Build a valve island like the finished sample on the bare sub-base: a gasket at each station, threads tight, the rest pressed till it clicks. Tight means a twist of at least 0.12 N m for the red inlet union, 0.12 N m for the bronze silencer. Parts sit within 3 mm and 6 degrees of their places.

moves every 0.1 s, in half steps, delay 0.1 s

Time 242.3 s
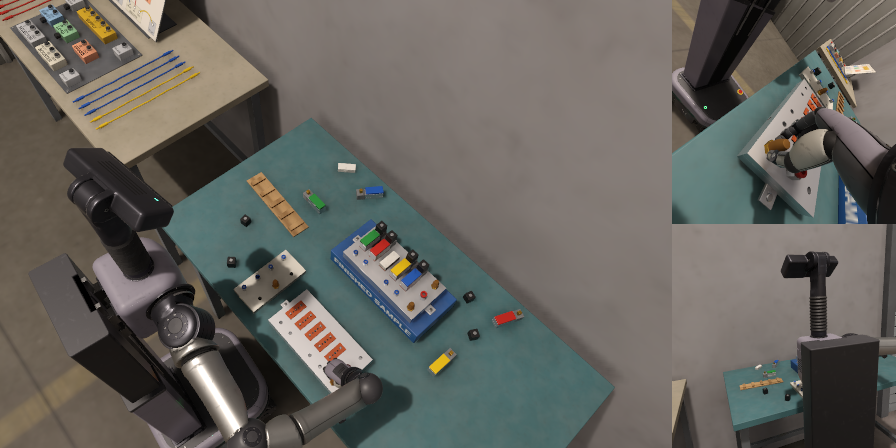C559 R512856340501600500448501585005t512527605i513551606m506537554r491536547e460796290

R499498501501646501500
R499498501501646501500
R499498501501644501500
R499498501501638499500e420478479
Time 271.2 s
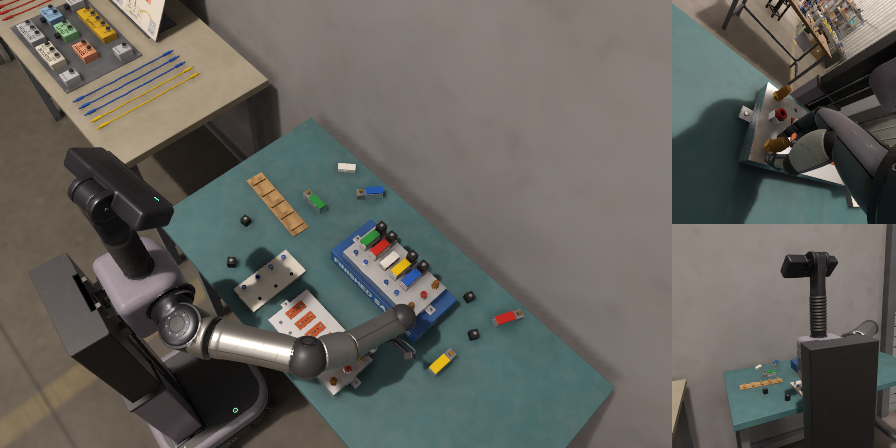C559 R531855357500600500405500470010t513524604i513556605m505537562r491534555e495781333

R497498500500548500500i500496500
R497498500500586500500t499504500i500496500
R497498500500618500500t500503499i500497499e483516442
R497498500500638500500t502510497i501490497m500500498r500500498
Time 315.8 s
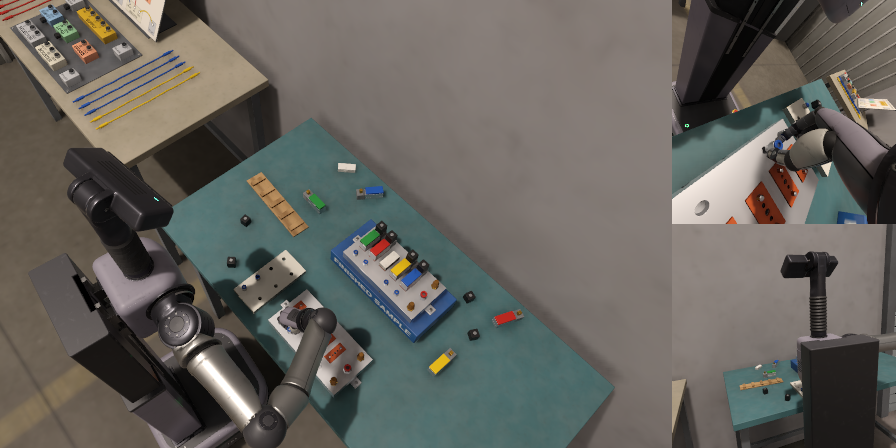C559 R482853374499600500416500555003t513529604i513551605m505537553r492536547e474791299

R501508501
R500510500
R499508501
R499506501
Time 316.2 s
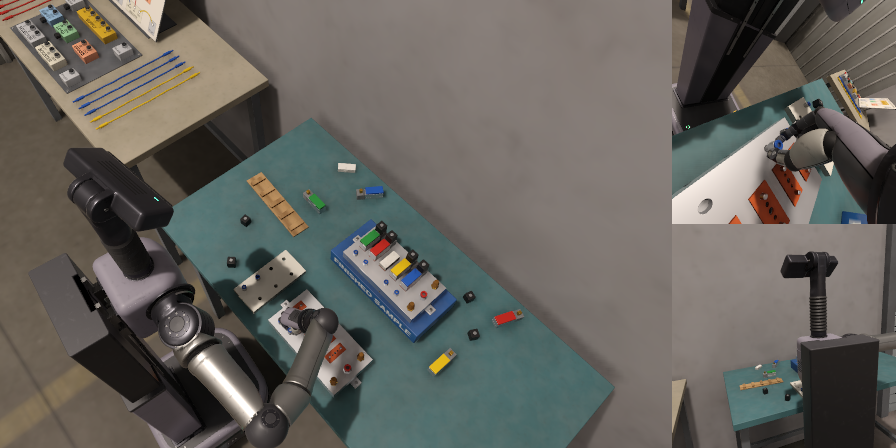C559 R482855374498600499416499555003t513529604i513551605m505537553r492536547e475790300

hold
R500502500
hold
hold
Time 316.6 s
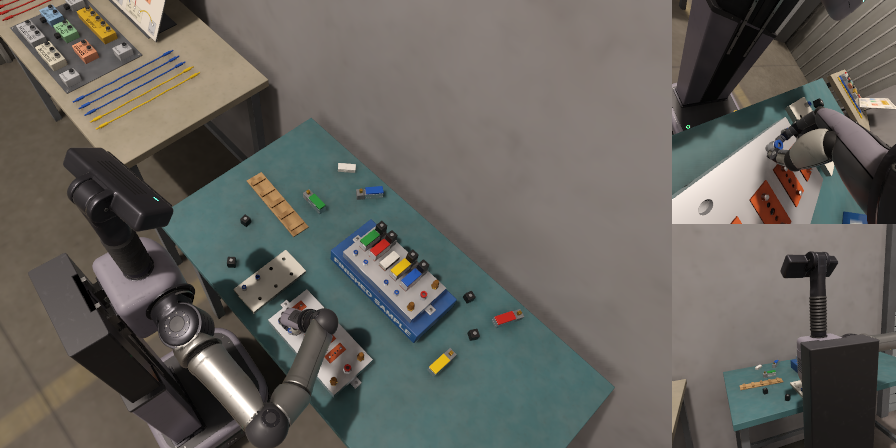C559 R482855374498600499416499555003t513529604i513551605m505537553r492536547e475790300

R499506501t501519493i503482493m500500501r500500501
R499510501t503527487i505473487
R499514501t503528486i506472486
R500518500
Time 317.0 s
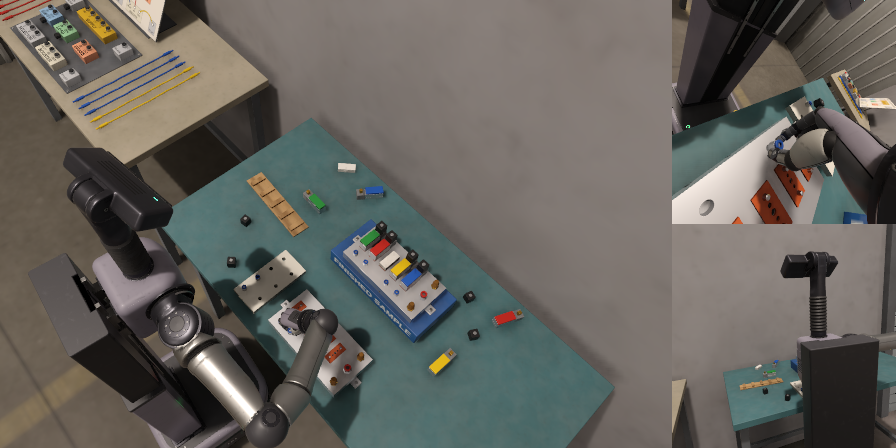C559 R482856374498600499416499555001t512530604i513551605m505537553r492536547e475790300

R500520500m500500499
R500522500r500500499
R500524500
R501522501
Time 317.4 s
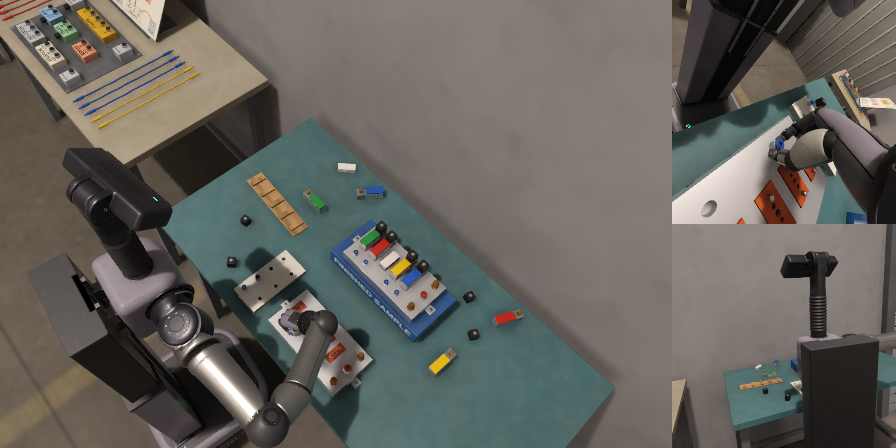C559 R482858374498600499416499555001t512531604i513551605m506537553r492536547e476790301

R500522500
R501520501
R501514501
R501508501
R500500500
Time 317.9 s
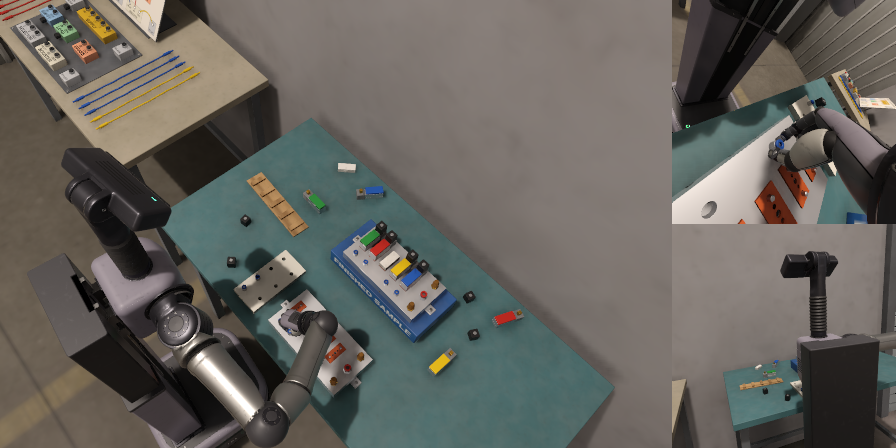C559 R482858374498600499416499555001t512530604i513551605m506537552r492536547e476790301

R500494500500500500500
hold
hold
hold
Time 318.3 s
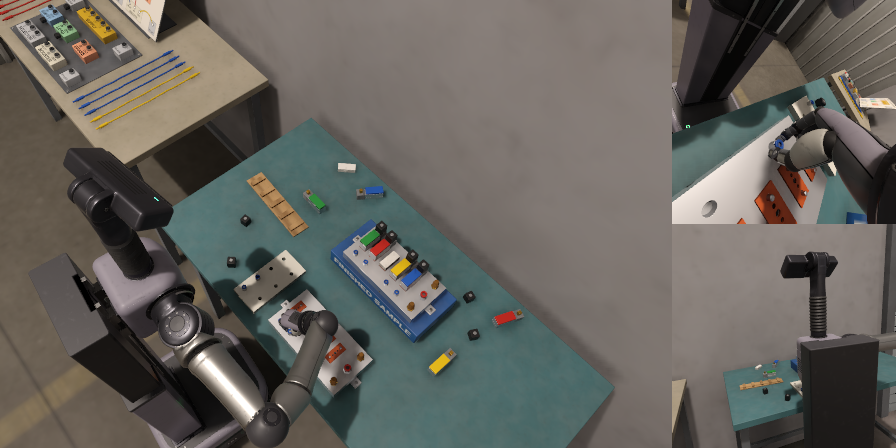C559 R482857374498600499416499555002t512530604i513551605m506537552r492536547e475791301

R500496503
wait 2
Rt503521491i504478490
Rt501507498i501492498
Rt500499500i500501500
Rt499498500i499502500
Rt500497500i500503500
Rt500496500i500503500
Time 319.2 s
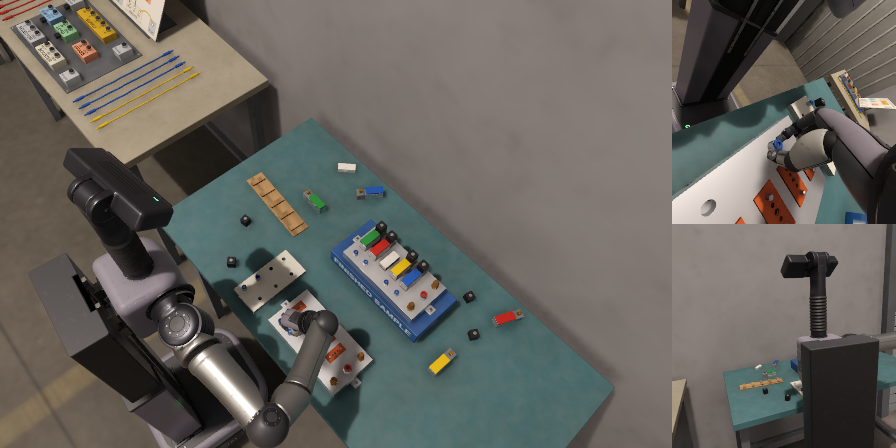C559 R482857374498600500416499555005t512528604i513554606m506537552r492536547e475791301

Rt500493500i500506500m500499504r500499504
Ri500503500m500500505r500498506
Rm500500505r500498507
Rm500500505
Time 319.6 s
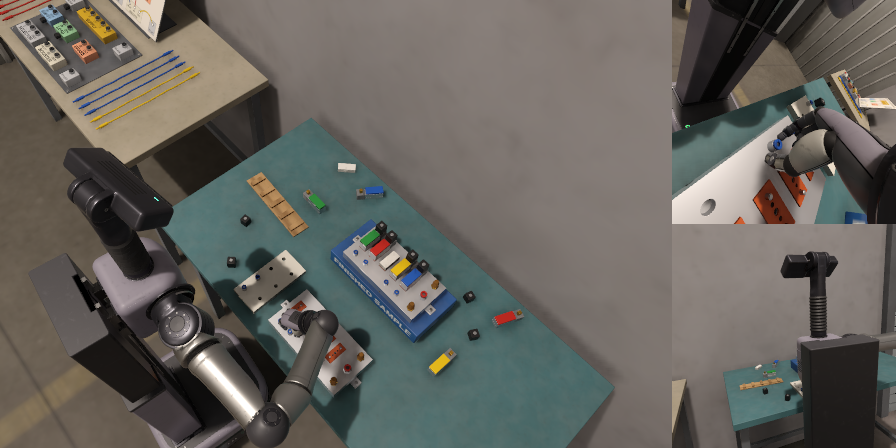C559 R482857374498600500416499555014t512522604i513558606m506537557r492534552e475791301

R499496501m500500505r500500503
R499482501r500500502
R496464504
R475446523500494500500
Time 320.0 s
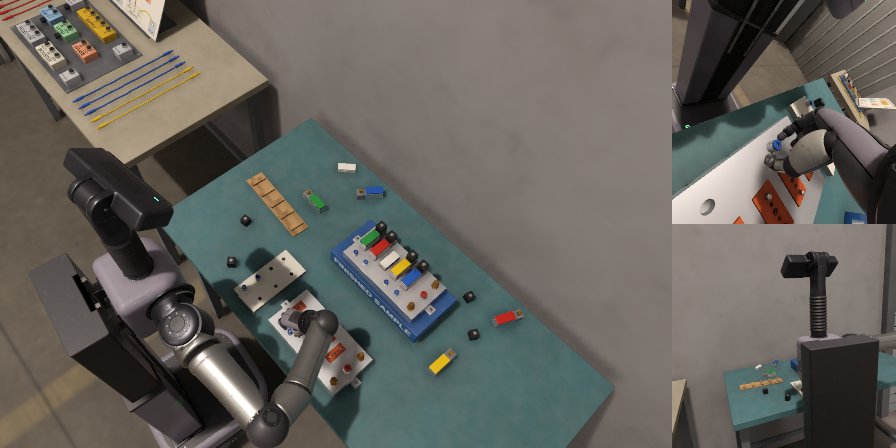C559 R482855374498600499416499555014t512521604i513558606m506537562r492534555e475790300

R450438546500486500500m500500501
R418450580500476500500
R393468603499470499500
R380484617500466497500e586464615
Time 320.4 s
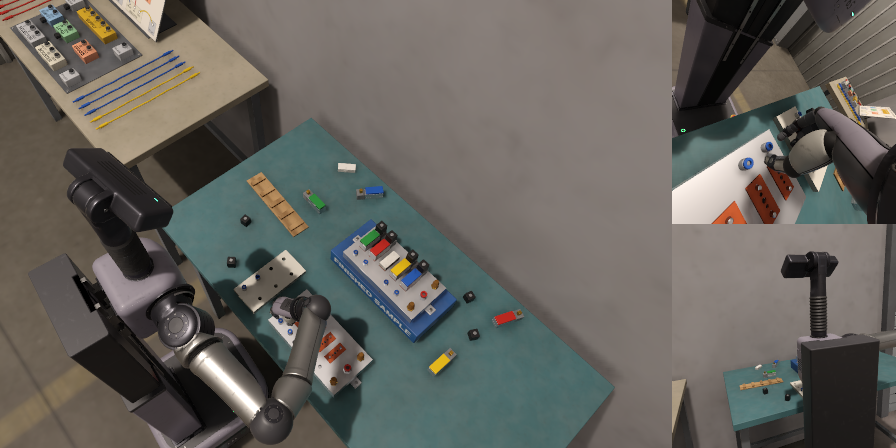C559 R475848381499600499413499549014t512521604i513558606m506537562r492534555e477789302

R373496622501464499500
R373510619503466500500
R378522613503468500500
R403536587503476500500
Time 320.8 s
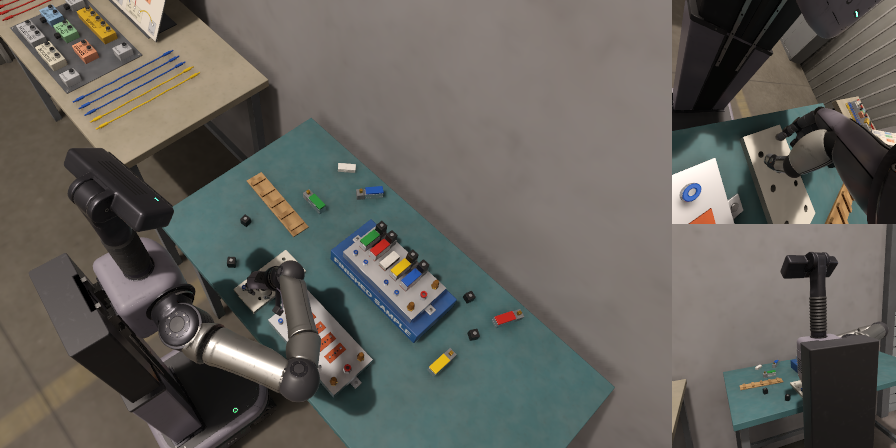C559 R457847399500600499405501532014t512521604i513558606m506537562r492534555e491783322

R432544560501482501500
R463536533
hold
R492510506
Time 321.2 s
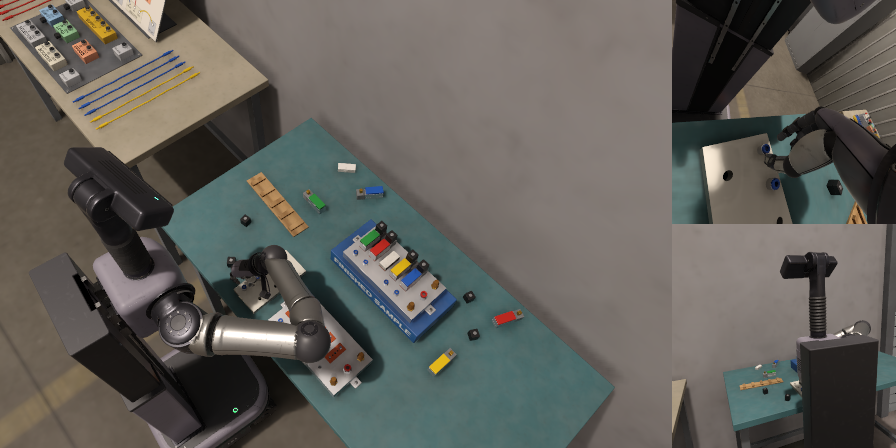C559 R447853409500600499403500523014t512521604i513558606m506537562r492534555e497783343

hold
hold
hold
R499514501501500499500e500514503
R497530503
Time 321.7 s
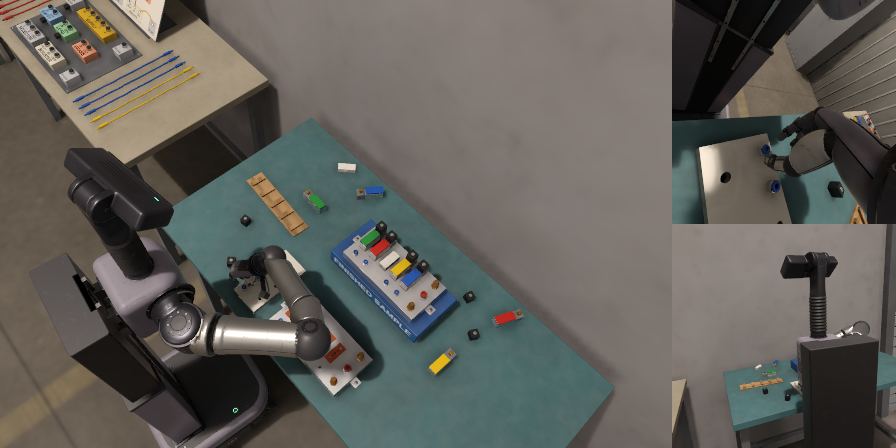C559 R447854409500600500403500522014t512521604i513558606m506537562r492534555e497783344

R497538503
R497538503
R499526501
hold
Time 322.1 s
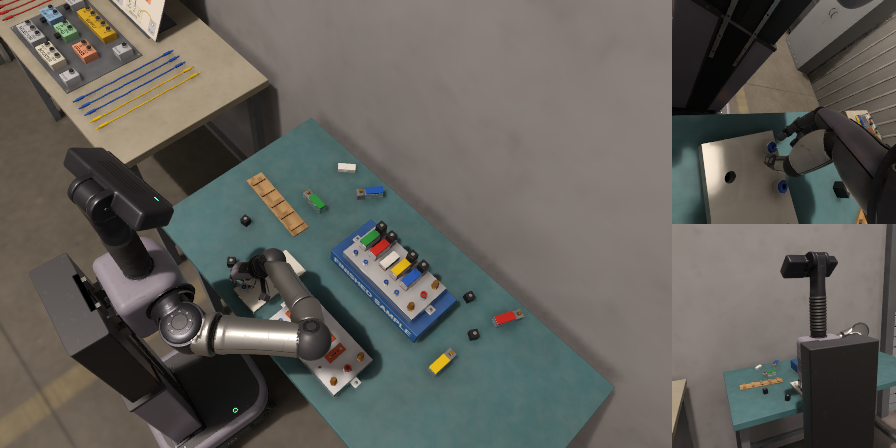C559 R447858409500600500403500522014t512521604i513558606m506537562r492534555e497786345

R499506501
hold
hold
hold
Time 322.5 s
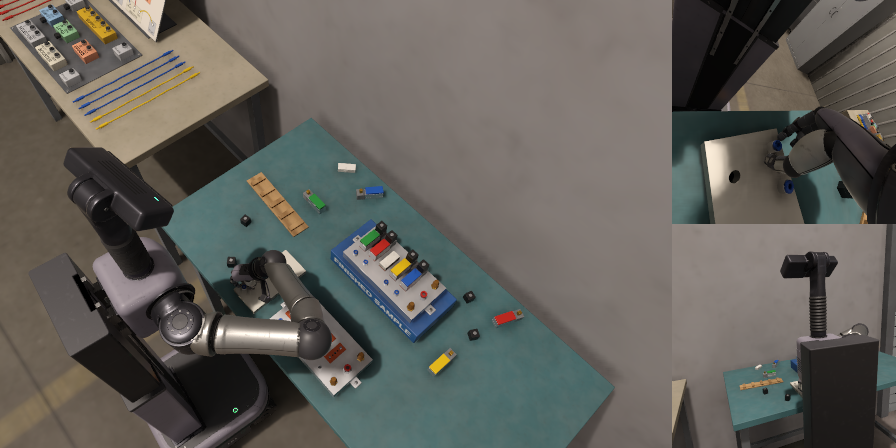C559 R447861409500600500403500523014t512521604i513558606m506537562r492534555e497787345

Rt501503501i500495500
Rt501504501i500494500
Rt500504500i500494500
Rt500506500i500493500
Rt500506500i501494500
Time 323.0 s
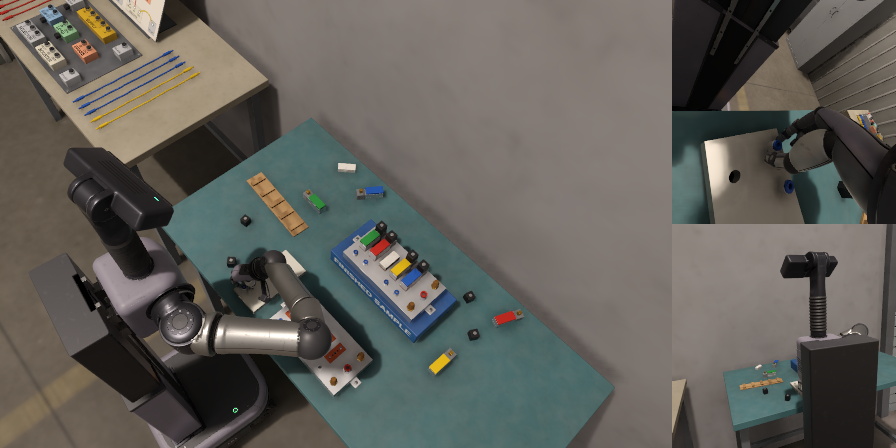C559 R447861409500600500403500523008t513525605i513553606m506537562r492534555e497787345

Rt500505500i501493500
Rt500503499i501495499
Rt500507497i501491496m500500499r500500499
Rt501511496i502487495m500500497r500500497
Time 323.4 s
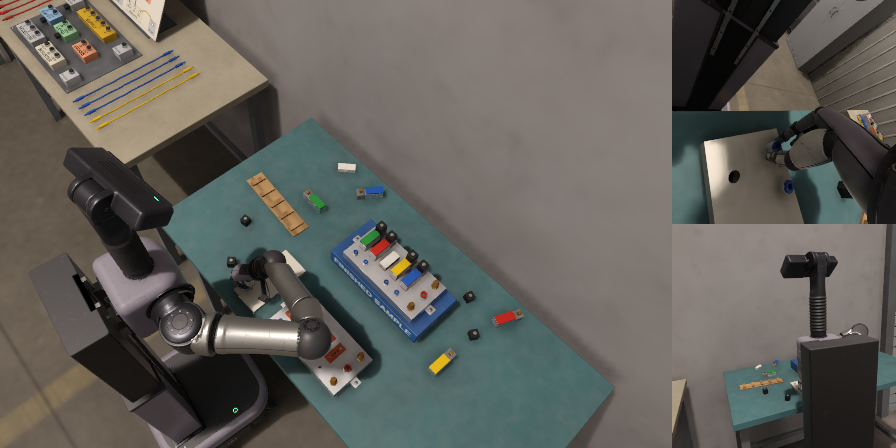C559 R447860409500600500403500522005t513527605i513550607m506537562r492534555e497787345

Rt501512496i502487495
R500498500i502488496m500500497
R497488500m500500497r500500498
R500474497t501508498i501492497r500500498
